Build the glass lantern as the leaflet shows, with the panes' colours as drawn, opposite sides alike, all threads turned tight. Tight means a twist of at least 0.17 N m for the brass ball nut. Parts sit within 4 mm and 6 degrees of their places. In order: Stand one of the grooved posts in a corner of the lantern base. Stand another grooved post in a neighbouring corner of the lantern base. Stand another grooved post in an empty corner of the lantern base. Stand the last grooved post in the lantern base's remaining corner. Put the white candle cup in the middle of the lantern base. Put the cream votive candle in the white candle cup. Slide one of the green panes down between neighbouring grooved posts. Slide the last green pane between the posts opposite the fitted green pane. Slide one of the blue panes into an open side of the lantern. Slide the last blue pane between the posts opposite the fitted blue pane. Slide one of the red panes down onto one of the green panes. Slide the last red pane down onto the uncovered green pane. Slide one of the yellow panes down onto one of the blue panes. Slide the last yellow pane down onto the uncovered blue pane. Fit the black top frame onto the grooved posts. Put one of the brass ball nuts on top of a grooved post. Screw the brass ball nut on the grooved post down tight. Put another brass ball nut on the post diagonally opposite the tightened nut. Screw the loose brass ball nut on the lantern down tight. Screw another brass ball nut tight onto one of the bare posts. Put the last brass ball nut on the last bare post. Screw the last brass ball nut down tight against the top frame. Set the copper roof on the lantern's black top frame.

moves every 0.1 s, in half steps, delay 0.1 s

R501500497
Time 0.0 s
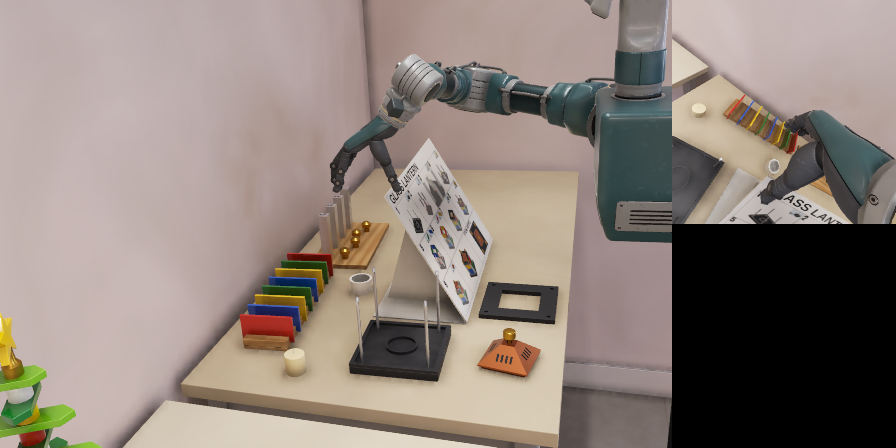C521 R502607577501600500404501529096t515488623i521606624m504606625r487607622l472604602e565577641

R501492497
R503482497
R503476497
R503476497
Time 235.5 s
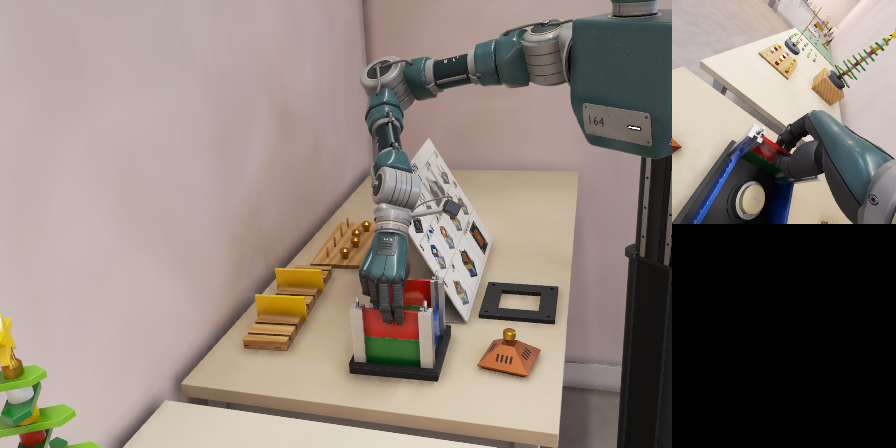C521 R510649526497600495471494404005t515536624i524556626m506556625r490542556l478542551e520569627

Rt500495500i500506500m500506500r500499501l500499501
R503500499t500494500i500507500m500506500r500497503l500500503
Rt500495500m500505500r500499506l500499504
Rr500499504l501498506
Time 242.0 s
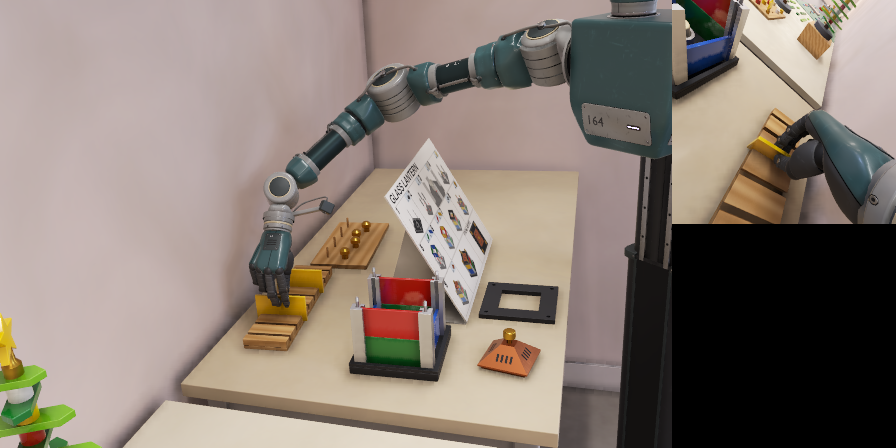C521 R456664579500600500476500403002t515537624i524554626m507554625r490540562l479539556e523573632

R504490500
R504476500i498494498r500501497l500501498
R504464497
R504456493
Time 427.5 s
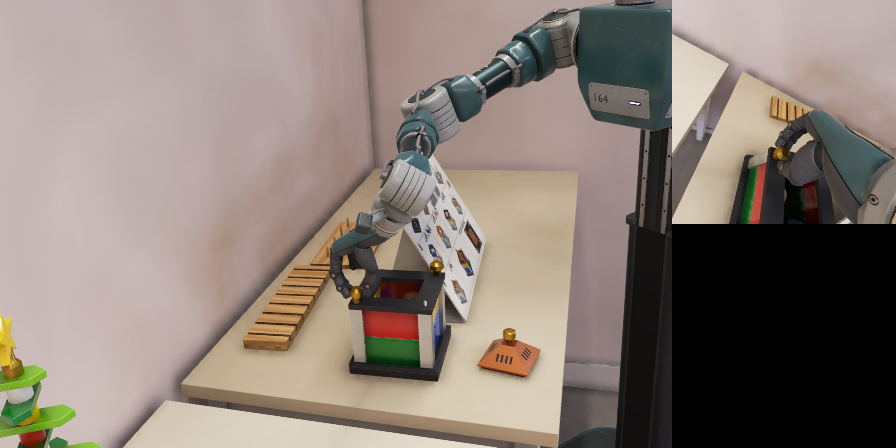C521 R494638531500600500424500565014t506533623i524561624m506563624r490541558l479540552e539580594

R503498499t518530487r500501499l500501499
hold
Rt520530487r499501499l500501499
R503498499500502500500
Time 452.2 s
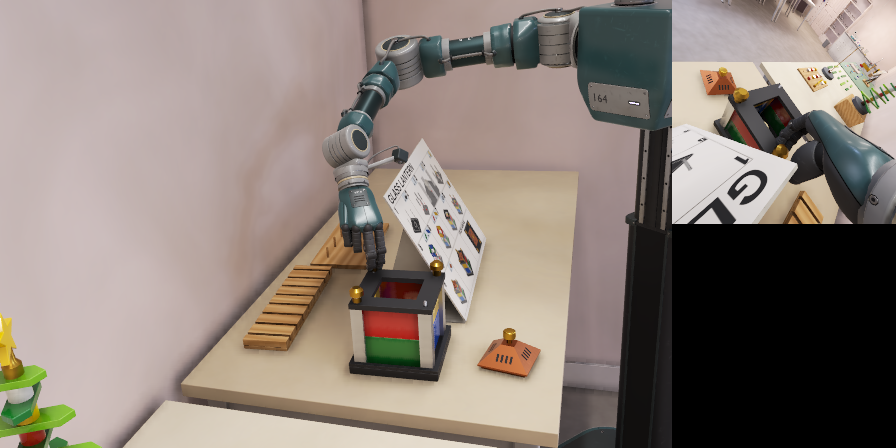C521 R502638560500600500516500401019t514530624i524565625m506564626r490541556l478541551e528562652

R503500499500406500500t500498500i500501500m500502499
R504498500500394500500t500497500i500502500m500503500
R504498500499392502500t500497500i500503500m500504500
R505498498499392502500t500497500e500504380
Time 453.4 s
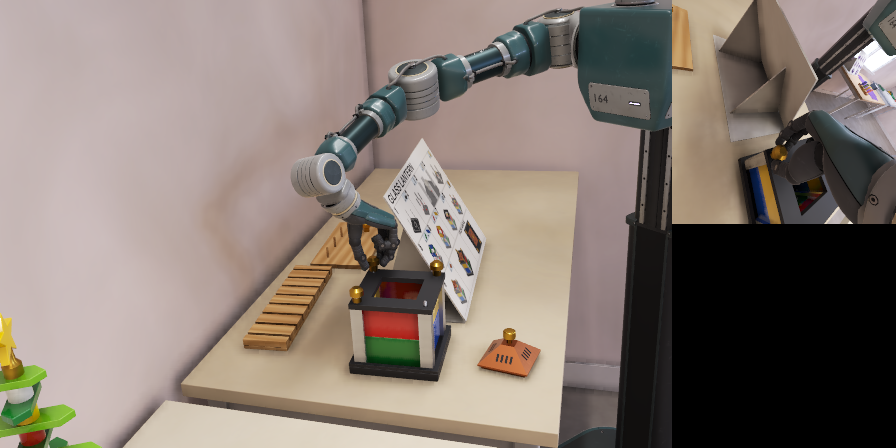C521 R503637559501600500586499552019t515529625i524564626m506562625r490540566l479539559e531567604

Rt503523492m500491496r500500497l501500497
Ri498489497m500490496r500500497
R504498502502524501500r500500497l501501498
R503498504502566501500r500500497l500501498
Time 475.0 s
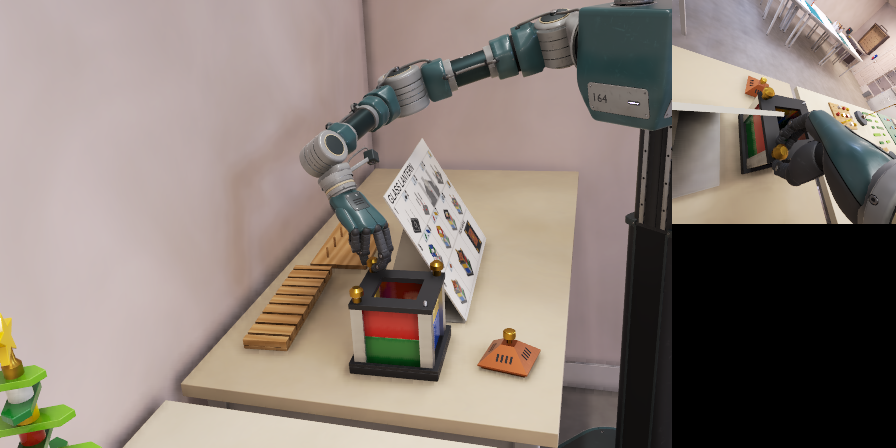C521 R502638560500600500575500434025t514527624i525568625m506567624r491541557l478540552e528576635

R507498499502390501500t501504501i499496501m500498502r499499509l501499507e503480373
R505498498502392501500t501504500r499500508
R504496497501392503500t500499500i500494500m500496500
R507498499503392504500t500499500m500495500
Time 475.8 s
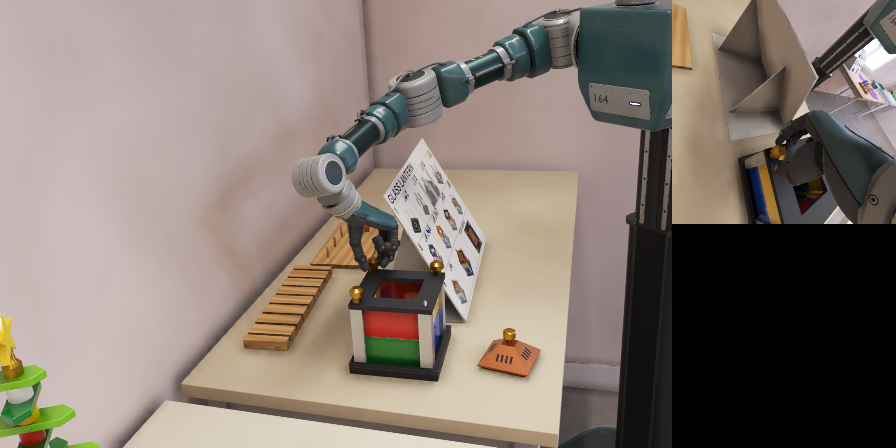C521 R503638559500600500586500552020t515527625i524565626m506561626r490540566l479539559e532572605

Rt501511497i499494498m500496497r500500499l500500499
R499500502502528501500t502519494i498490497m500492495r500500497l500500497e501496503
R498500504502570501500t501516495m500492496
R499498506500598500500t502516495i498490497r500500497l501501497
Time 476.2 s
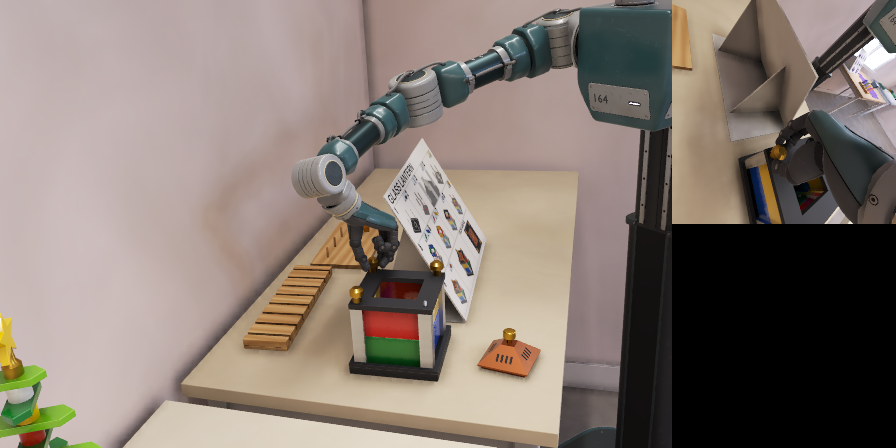C521 R503638559500600500592500539017t514531624i524564625m506560625r490540564l479540557e531572607

R499498506500606500500t503517495i498489497m499491497r500500497
R499498506500608500500t504520494i498488497m499490496l501501498e485512607
R502498505500608500500t505521493i498488496m499489495r500500497l500500498
R502498505498608499500t505520493i498487496l500500498
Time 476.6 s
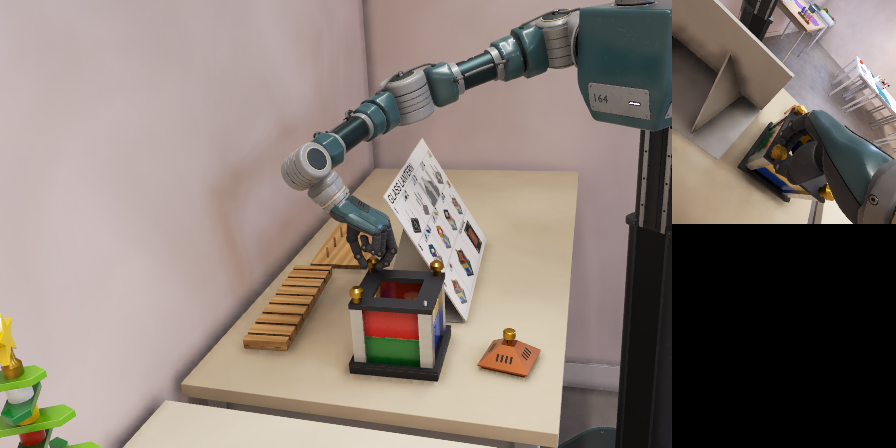C521 R502638559500600501593500464016t513531624i524564626m506560625r490540561l479541555e528574629

R502498505498608499500r500501497l500500498e507502616
R503498504500606500500
R504498505500602500500r500501498l500501498
R505498503497582501500t502511497i499492498m500494498r500500499l500500499
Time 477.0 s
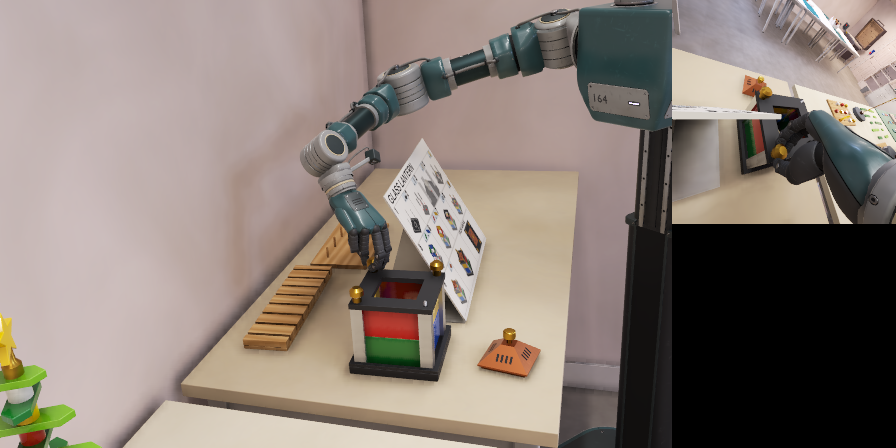C521 R502639560500600501542501409016t514531624i524564626m505560625r490541557l479541552e530574651

R505498503497546501500t500501500i500499500m500499500r500499501l500500501
R504498500500498500500t500499500i500501500m500501500
R504498500502448501500t500499500i500501500m500501500r500500501e497524462
R504500500502414501500t500498499i499501499m500501499
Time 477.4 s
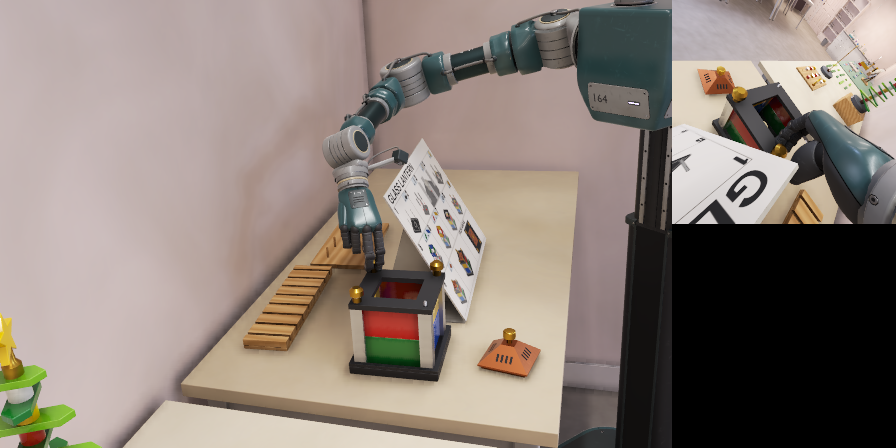C521 R502638560500600500523500403019t514530624i524566626m505562626r490540558l478541553e530575652

R505500498500398500500t500497500i499501499m500502499
R505498498500394500500t500495500i499504499m500506499r500500502l501499502
R504498500500392500500t501496501m501507500l501498503e493490379
R505498498500392500500t501504500i500496500m501502500r500500507l501498506e499476373
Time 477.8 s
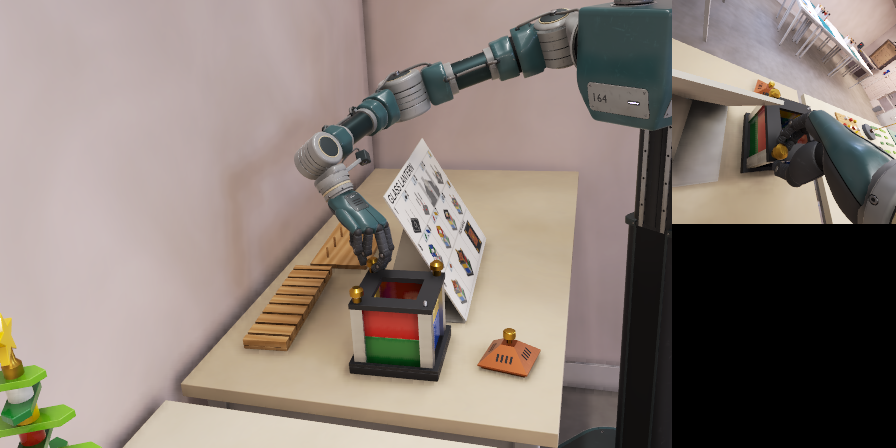C521 R502639560500600500583500444027t514526624i523569625m505567625r490540559l479540554e528576631

R504498497501392503500t501505500i500496500m501501500l500499505
R504496497501392503500t501505500i500496500
R504498500503392504500t500504500i500496500
R504496500503404504500t500499500e517484428
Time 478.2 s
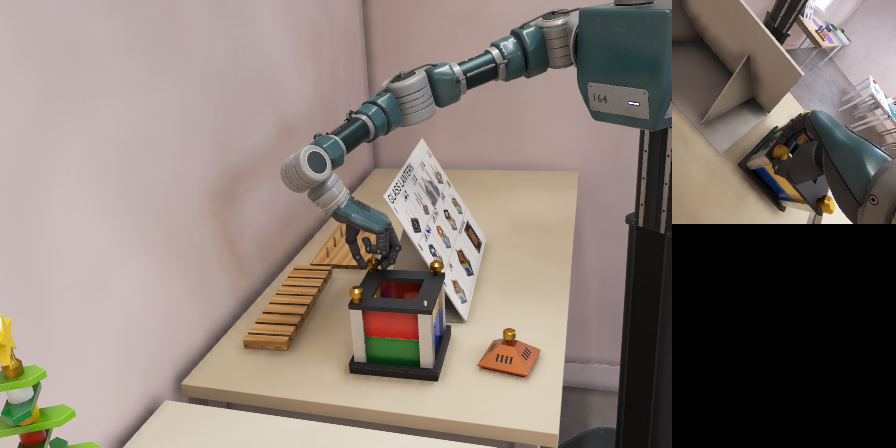C521 R503638560501600499598499520023t515529624i523566625m506569625r490540566l479539560e531573609

R504498500502444501500t500501500i500499500
R503498499502482501500t501511497i499497499m500496499r500500499l500501499
Rt502519494i499493497m499492497r500500497l501500497
Rt502519493i499491497m499492497l501500497
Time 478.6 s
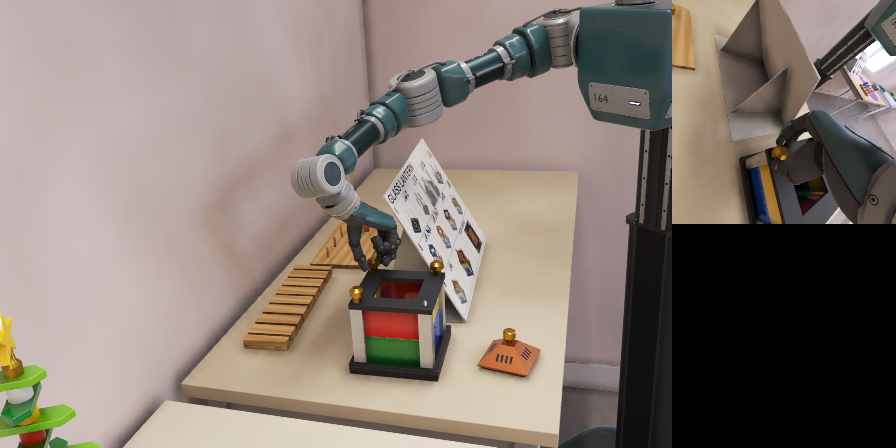C521 R503638559501600500586499552020t515531624i523565625m506567624r490540565l479539559e532571604

R504498500501512503500t503520493i499489497m500494498r500500497l501500497
R506498501501552503500r500500497l501500497
R508498502500588500500t503520493i498488496r500500497e486510553
R505498503498604499500m500495499r500500497l500500498e481510580
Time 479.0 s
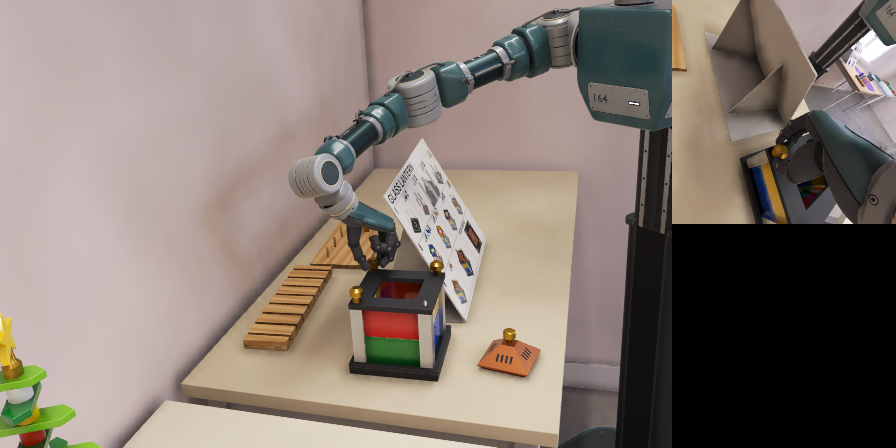C521 R502638559500600500596500529017t515532624i524564625m506564623r490540561l479539555e530572610

R505498503498608499500r500501497l500500498
R505498503498608499500
R504498500498608499500i498489497r499501498l500501499
R504496500500608500500e504504613
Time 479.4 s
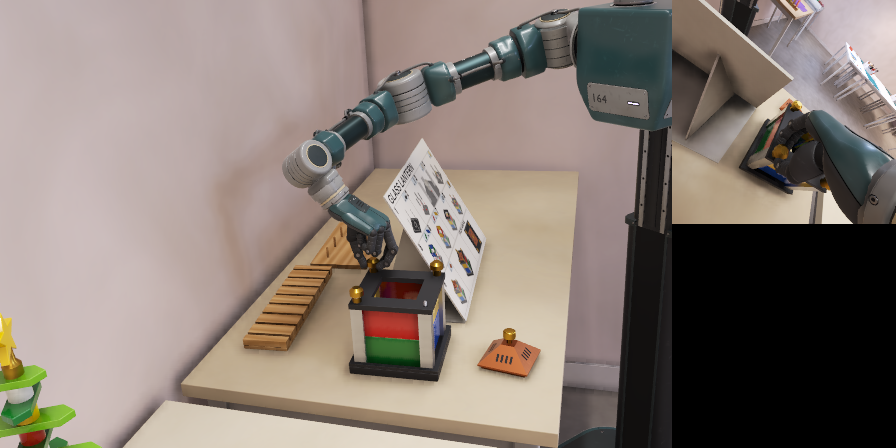C521 R502639560500600500589500454017t513532624i524564625m506564624r491541558l479539553e528576633

R504496500498606499500
R504498500498604499500t505520493r500501499l500501499
R503498499498594499500t504515495i498491497m500496498e514484577
R504496497497560501500t501505498i499497499m500499499
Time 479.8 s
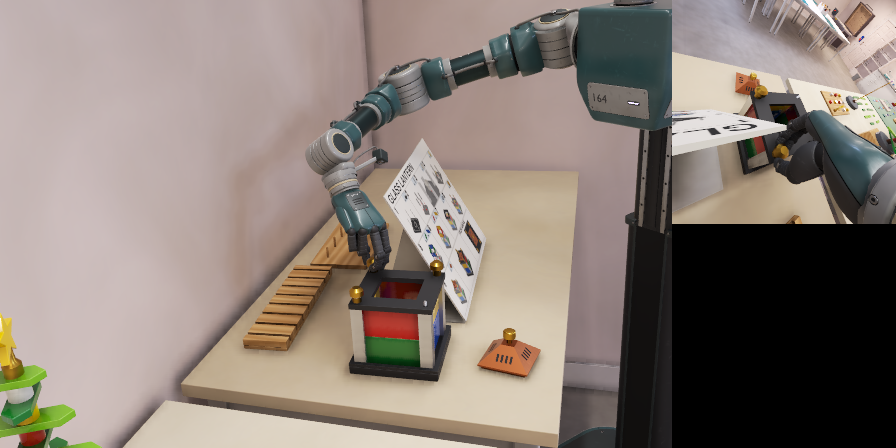C521 R502639560500600501532501405017t514533624i524565625m506564624r490542557l478541552e530574653

R504496497497520501500t500499500i500501500m500501500r500499501l500499501
R502498496499468502500t500499500i500501500m500501500e500524478
R504498497499424502500t500499500i500502500m500502500
R505500498500402500500t500498500i500502500m500503500
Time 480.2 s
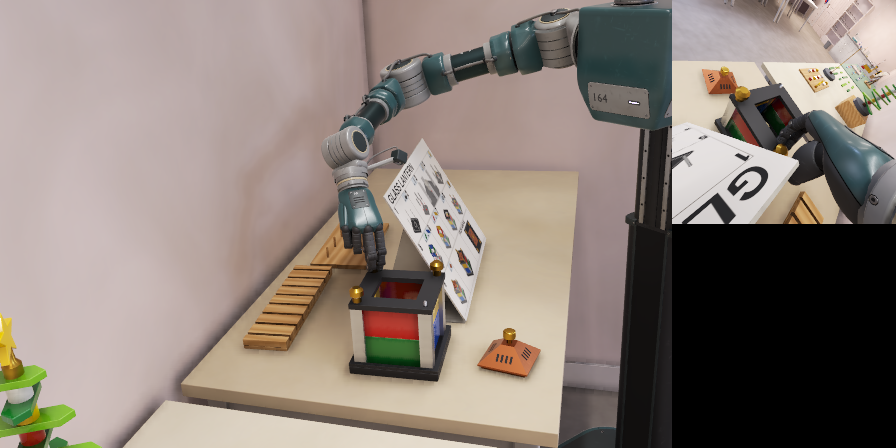C521 R502638560500600500532500405021t514530624i524566625m506565624r490541557l478540552e530576650

R504498497500394500500t500497500i500503500m500503500
R504498497502392501500t500498500i500502500m500501500
R506498497502392501500t501501501i500498500m500501502r500499508l501499507e494480373
R507498499502390501500t502504501i500495500m500498502r500499509
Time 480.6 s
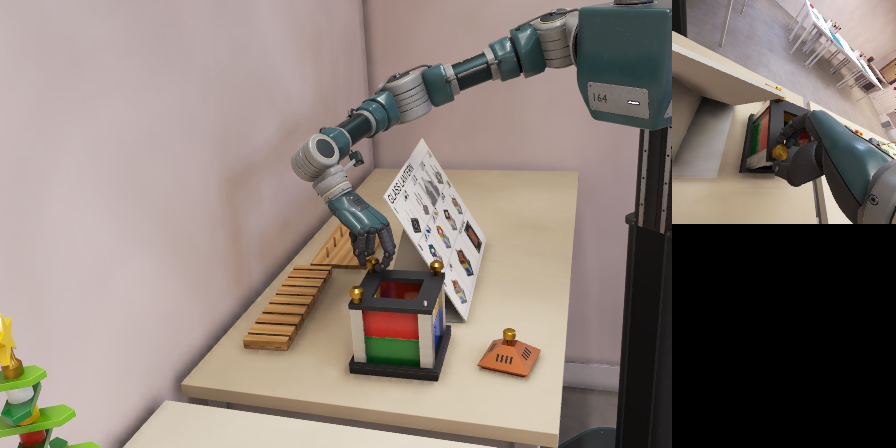C521 R503639560500600500589500454026t514527624i524569625m506568624r490541558l478540553e528576627

R504496500501390503500t501505500i500495500m500497501
R505496498502392501500t501500500i500495500m500495500e521480391
R505496498502394501500i500499500m500494500
R505496498504426502500m500495500
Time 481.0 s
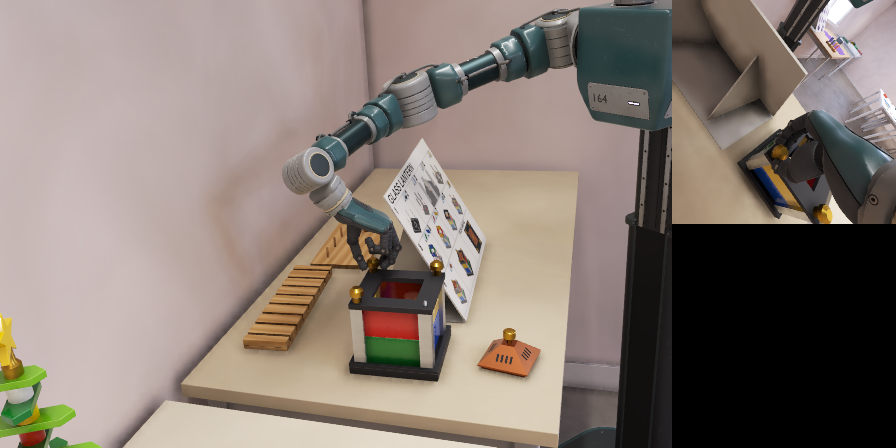C521 R503638559501600499595500531021t515528625i524564626m506564626r490540566l479539559e531572607

R504498502504468502500m500494500
Rm500494500
R501498503t500504499i499497499m500499499
R502498501500504500500t501512497i499494498m500496497r500501498l500500499
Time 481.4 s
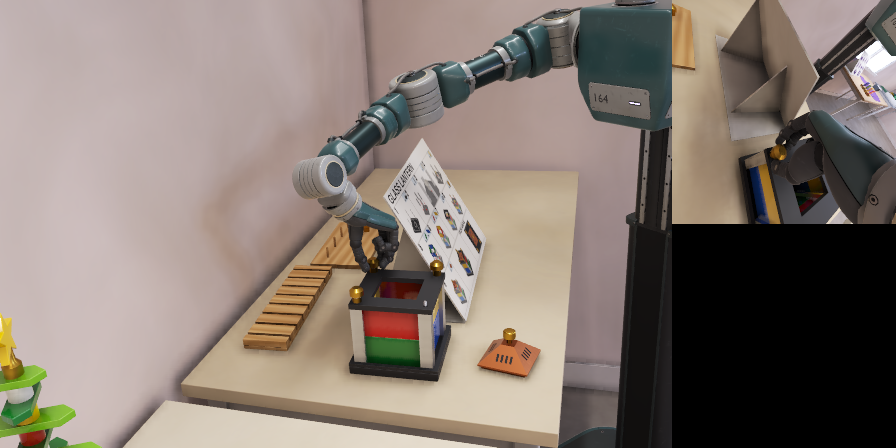C521 R503638559501600500585499552020t515528625i524565626m506559626r490540566l479539559e532572604

R499500502499536502500t502520494i498490497m500492495r500500497l500500497
R499498506501576503500t502522493i498489497m499489495r500500497l501500497e488506545
R499498506502600501500i498488497m499489495r500500497
R499498506500608500500t504522492i498488496r500500497l501501497
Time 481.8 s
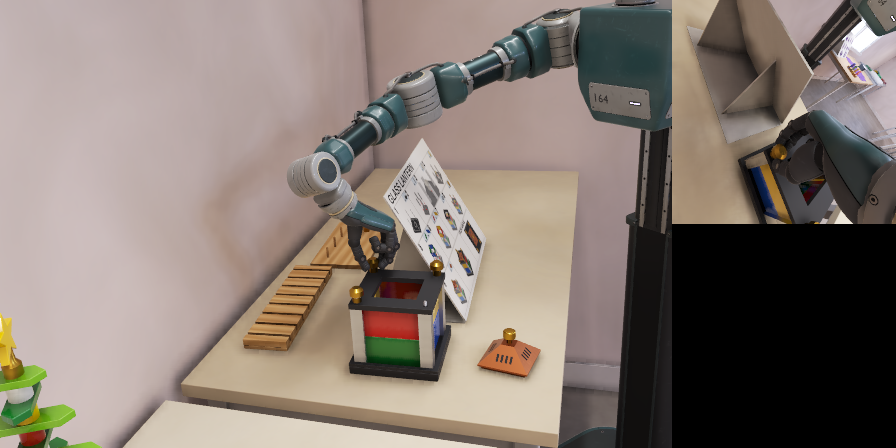C521 R503638559500600500596500528016t514531624i524564625m506560625r490540563l479539557e531573609

R502498505498610499500r500500497e486514612
R502498505498608499500r500500497l500500498
R502498505500608500500t506522493r500501497l500500498
R502498505500608500500
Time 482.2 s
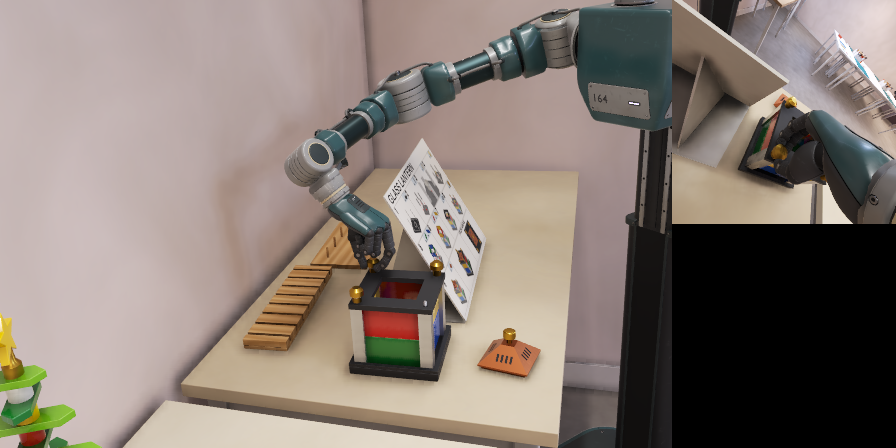C521 R502639559500600500583500444015t513531624i524564625m505560625r490540559l479540554e528576637

R504498505498606499500e513496604
R504498505498602499500t505520493r500501499l500501499
R505496503498574499500t502510498i499494499m500495498
R506498501498536499500t499500500i500499500m500501500r500500501l500500501
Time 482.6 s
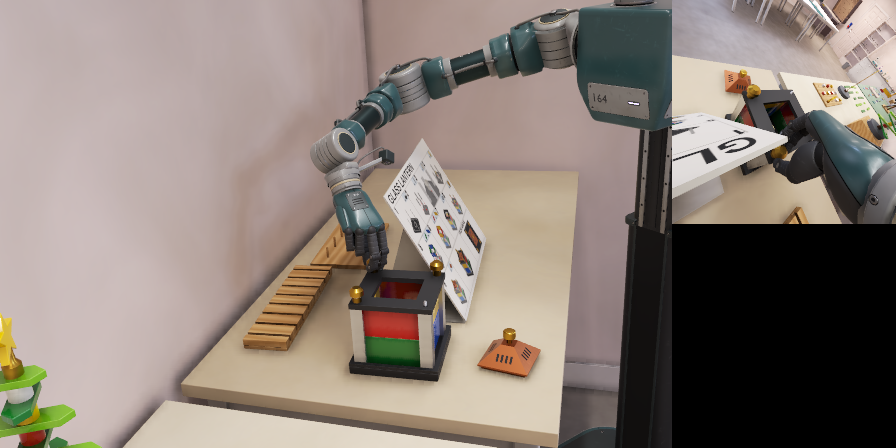C521 R502639560500600500523500403016t514532624i524565625m505560625r490541558l479540552e531574655

R506498501500488500500t500499500i500501500r500499501l500499501
R504498500502440501500t500498500m500501500e497524458
R504500500502410501500t500497499i500501499m500501499
R505500498500396500500t500496500i500502499m500502499
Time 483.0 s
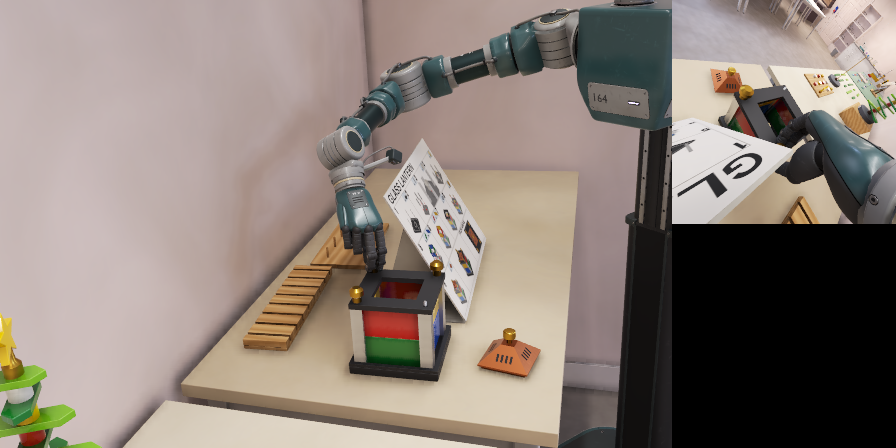C521 R502638560500600500542500409020t513530624i524567626m505563626r491540558l478540553e530578647

R505498498500392500500t501495500i499505499m500507499r500500502l500500502
R507498499500392500500i499504500m501507499r500500504l500500503e493484379
R505498498501392503500t501505500i500496500m501501500r499500507l501500506
R503496499501392503500t501506500i500497500m501501500e507474375
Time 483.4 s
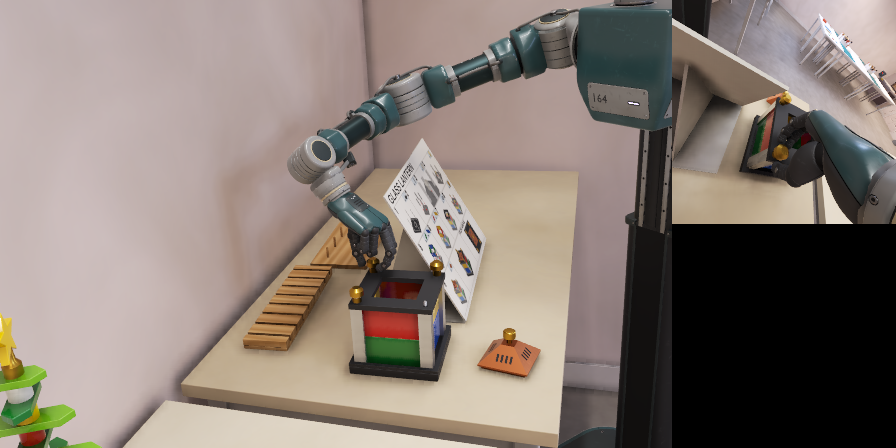C521 R503639560501600499594499465031t514525624i523571625m506570625r491540562l478539555e528576624

R505498498502392501500i500496500m500501500r500500503
R503498499501392503500t500499500i500496500m500502500l500500501
R504498500503412504500t500499500
R504498500504452502500i500496500
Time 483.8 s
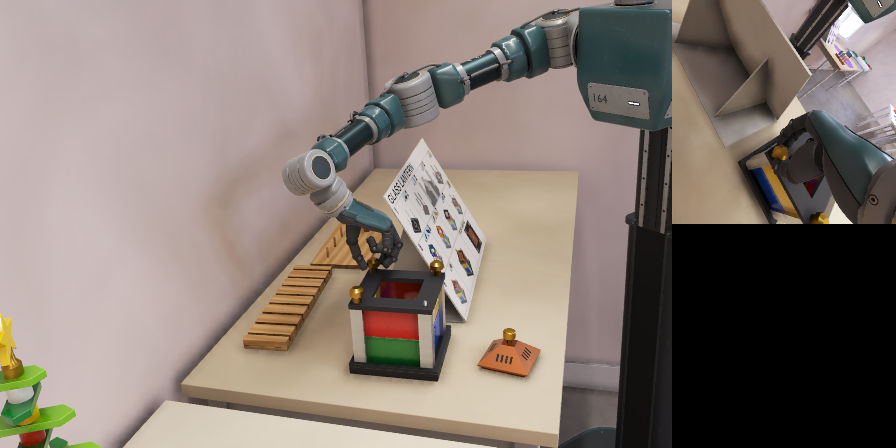C521 R503638560501600499594500533025t515529625i524566625m506571625r490540566l479539559e531573608

Rt500504499i500499500m500499500
Rt501511497i499497499m500496499r500500498l500500498
Rt501511497r500500497
Ri499496499m500497499r500500497l501500497
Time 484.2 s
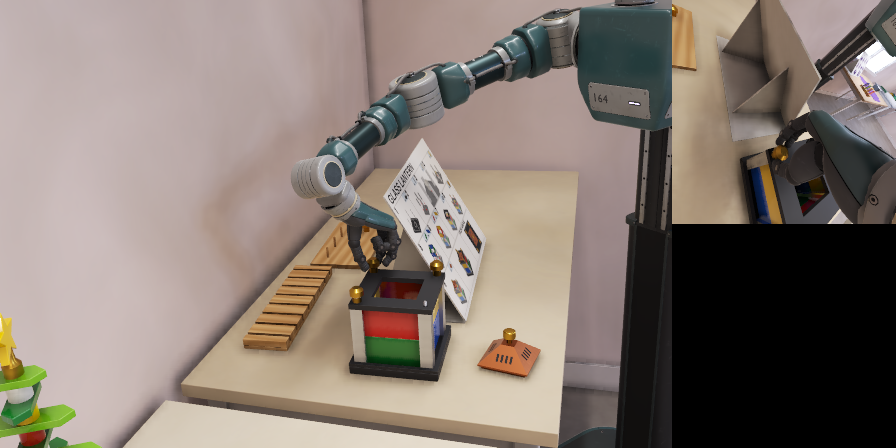C521 R503638560501600500585499552021t514530624i524564625m506568624r490540565l479539558e532572604

R506498501499506502500t502510497i499494498m500497499r500500497
R506498501499540502500t502511497i499493498r500500497l501501498
R507498499500580500500t502513497i499492498m500497500r500500497l500500498e489506539
R507498499500602500500t502516495i499491497m500497499r500500497l500500498
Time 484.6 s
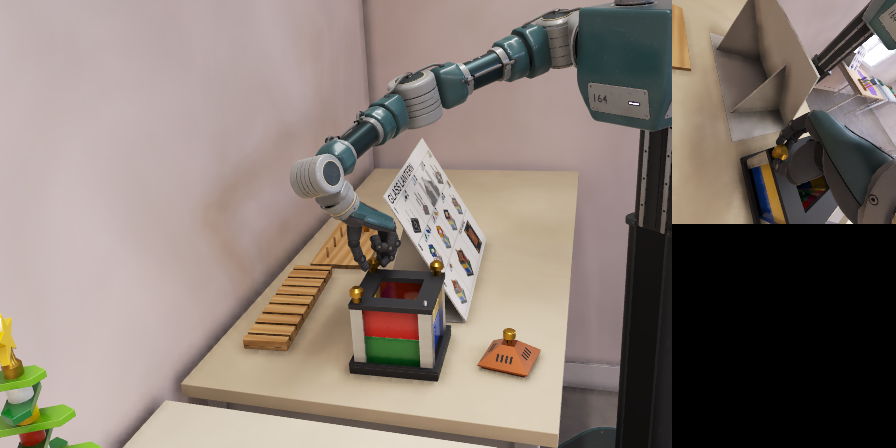C521 R503638560500600500594500534019t514531624i523564625m506565623r490540561l479540555e531573609

R504498500498606499500t503518494i499490497m500496498l500500498
R504498500498608499500t503520493i498489497m500495498r500501497l500501498
R504498500498608499500t504520493l500501498e496514615
R504496500498608499500
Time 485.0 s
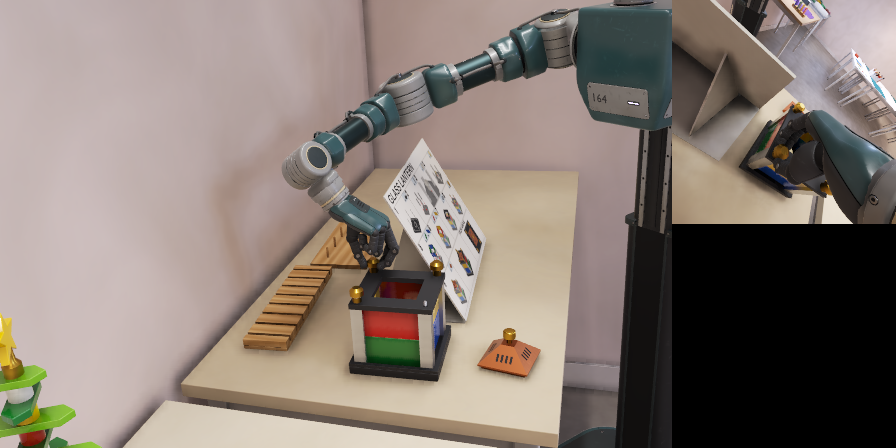C521 R502639560500600501595501468018t514532624i524564625m506565623r491540558l479540553e528576625

R504496500498608499500r499501499l500501499
R503498499498606499500i498489496l500501499e513496600
R503498499497600501500t504517494i498490496
R504496497497570501500t502508498i499495499m500498499
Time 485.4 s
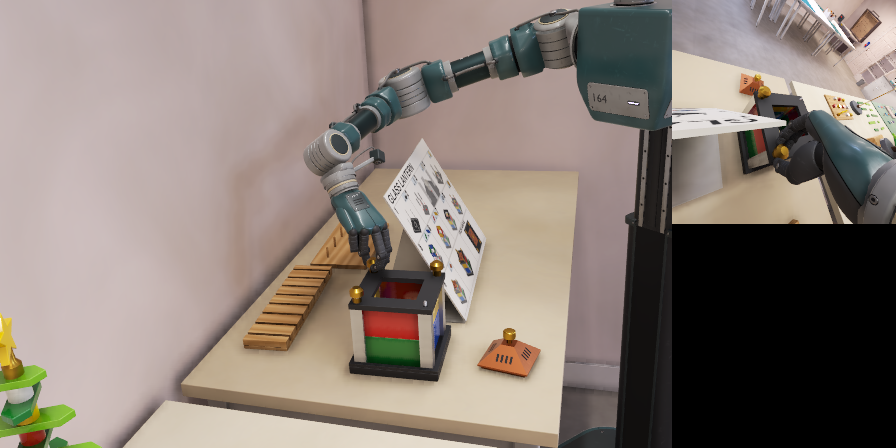C521 R503639560500600501536501407017t514532624i524564625m506565623r490542556l478542551e531575652

R502496496497532501500t499500500i500500501m500501500r501499500l500499501
R502496496498482499500t500499500i500501500m500501500e500514487
R503498499500436500500t500499500i500502500m500502500
R504500497500406500500t500499499i500502499m500503500
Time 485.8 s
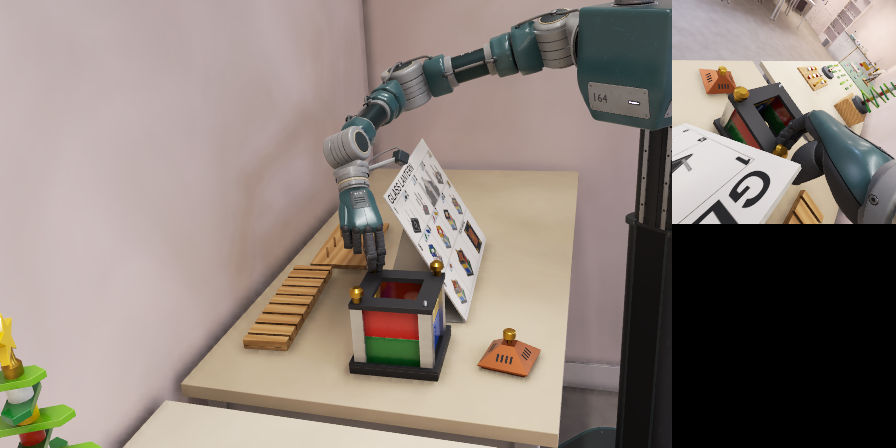C521 R502638560500600500527500404021t514530624i524566626m506566623r491541557l478541552e531577651

R504500497500394500500t500498500i500502500
R505498498500392500500m500499500
R508498497500390500500t500497500i500501500r500500501l501500501e494484377
R508498497502390501500t501503501i500495500m500498502r499500510l501498508
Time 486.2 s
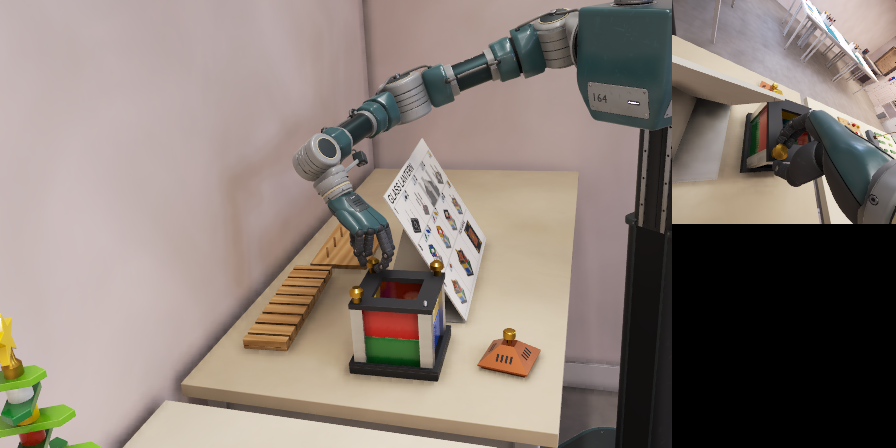C521 R502639560500600500586500448025t514528624i524568625m506567623r491541557l478541552e528577629

R505496498502390501500m500498502
R507498499502390501500i500495500m500497501e518478388
R507496499502390501500t501500500i500499500m500495500
R506496501502414501500m500495500
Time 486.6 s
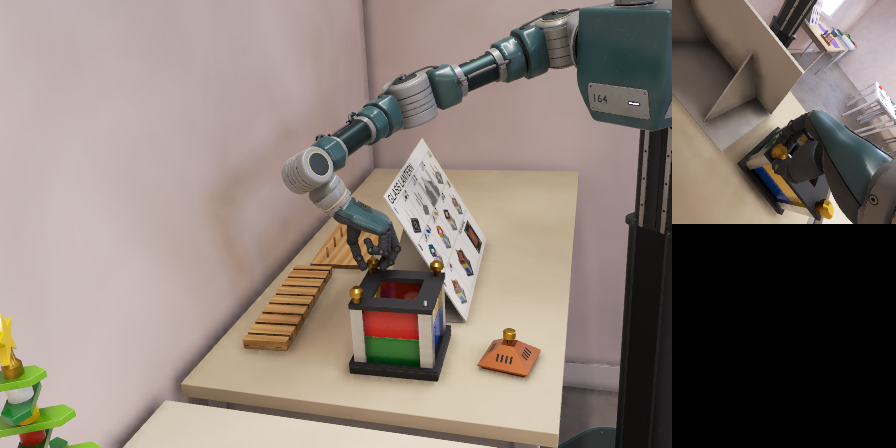C521 R503639559500600499597500525021t515529625i524565626m506564625r490541566l479539560e531573608

R504496500503456499500i499500499m500495500
Rm500497500
Rt501510497i499493498m500497498r500500499l500500499
Rt501518495i499489498m500493496r500500497l501500497
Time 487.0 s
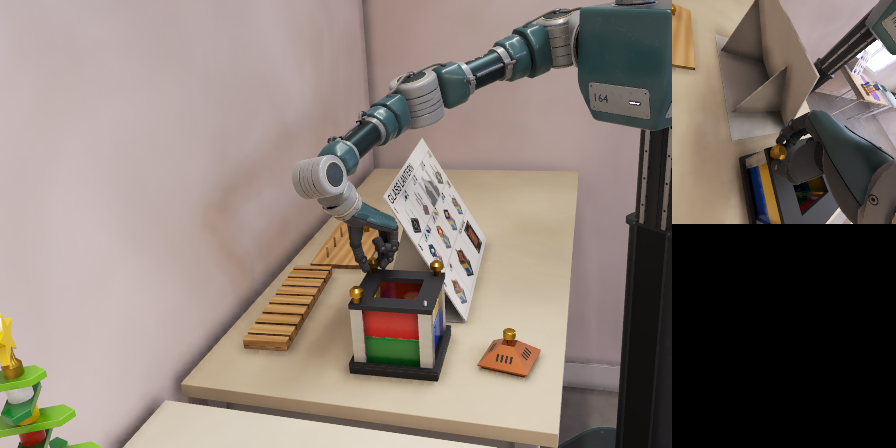C521 R503638559500600500586500552020t515529625i524566625m506561626r490541566l479539560e532572604

R503498504500524500500t502524492i498486497m499489495
R502498505500564500500i498487496r500500497l501500497
R499498506500594500500i498487496r500500497l501500497e485510562
R500498504500606500500t505522492m500490495r500500497
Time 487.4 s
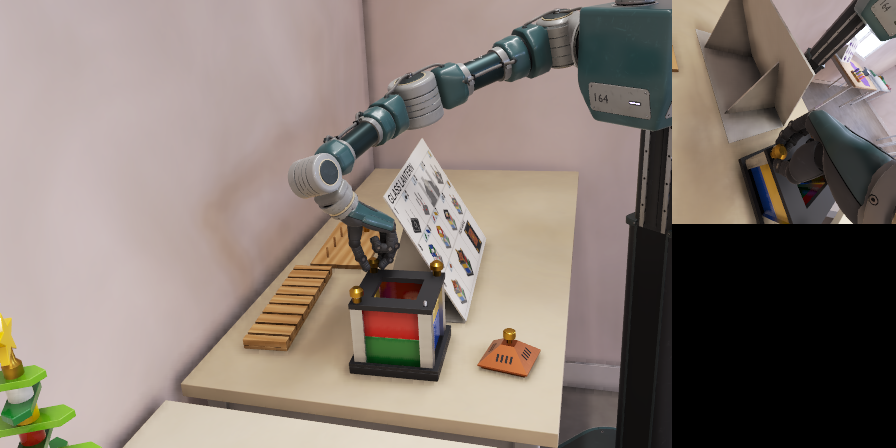C521 R503638559500600500594500533016t513531624i524564626m506560625r490540563l479539557e531573607

R502498505500610500500t507522492r500500497l500500498
R502498505498610499500t508522492r500501497l500500498e491514620
R502498505498608499500
R503498504500608500500t511521493m500488495r500501497l500501498
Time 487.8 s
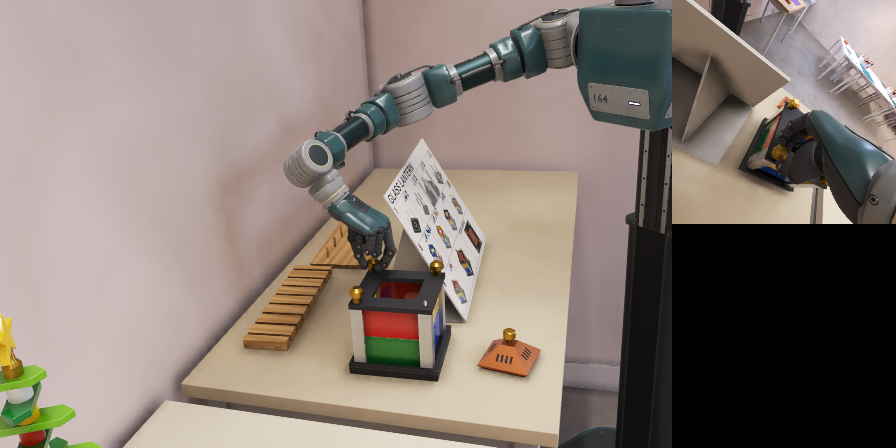C521 R502639560500600501586500449014t509533623i525563625m506561625r490541559l479539553e528576635

R503498504500606500500t513521493i497487496
R503496506498604499500t515520493r500501498l500501499e515492596
R508496506498586499500t509511497i498491497m500496498r500501500
R512496507498548499500t501499500i500498499m500504501r500500501l500500501
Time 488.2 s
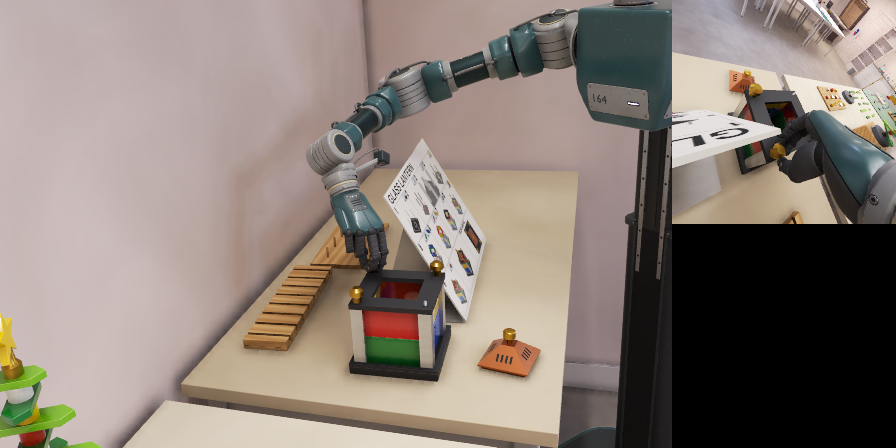C521 R501639559500600501527501404006t509538622i524564626m506553622r490542557l479540552e531575654

R514496503498504499500t500495501i500500499m500507502l500499501
R512498502500456500500t501494501i500500499m500506502
R511500501502420501500t500495501i500500499m500504501
R510502498502400501500t500496500i500499500m500503500e485508408
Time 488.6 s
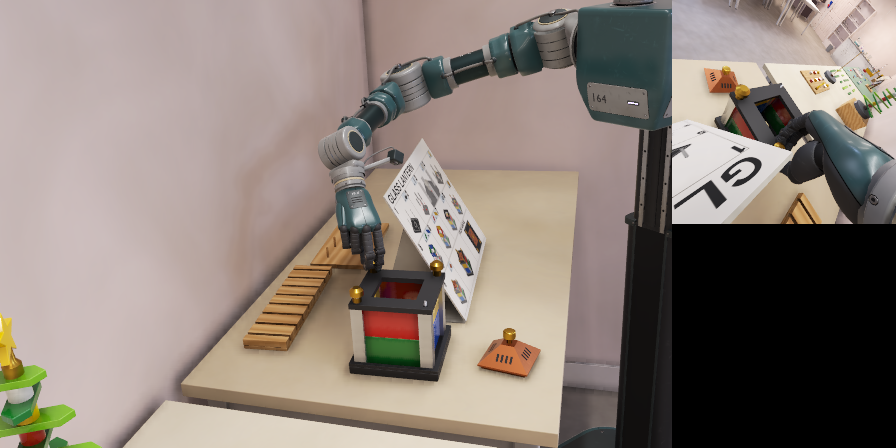C521 R501638560500600500528500404015t508534623i525568626m506560625r490542558l478539553e531576653

R507502499500392500500t502493501i499504500m501506500r500500502l501500502e484498388
R504500500500392500500t504494501i499504500m501507500l500500503
R505498498502392501500t507502501i499495500m500501500r500499508l500500506
R506498497502392501500t505505501i500494500m499500500l500500505
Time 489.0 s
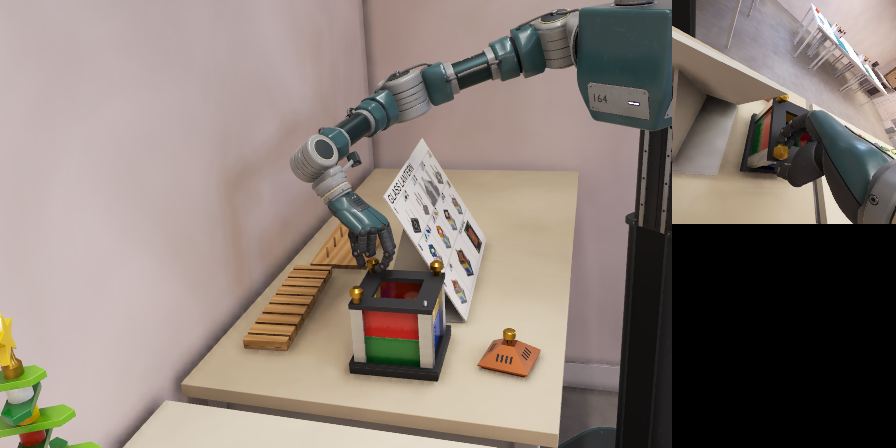C521 R502639560500600499591500458028t511527624i524571626m507569625r490541560l478539555e528576626

R506498497502392501500t503505500i500494500m499500500
R505498498502392501500t501500500i500494500m500501500e518476392
R505498498502400501500t500505498i499496499m501498499
R505496498502436501500t500515496i499494498m500493498r500500497l501500498
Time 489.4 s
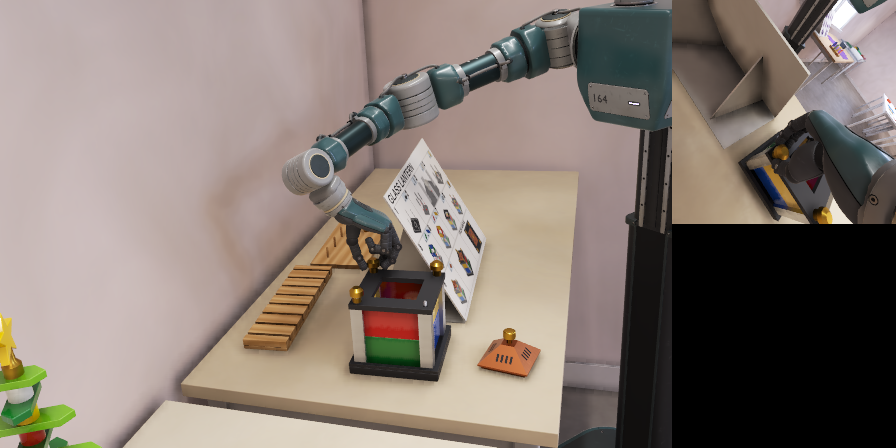C521 R503639560501600499594500534022t516529625i524564626m506569625r490540566l478539559e531572606

R504498500t501523493i498490496m500490497
Rt501523492i498489496m500491497r500500497l501500497
R506498501501498503500t500523492i498488496r500500497
Rl501500498
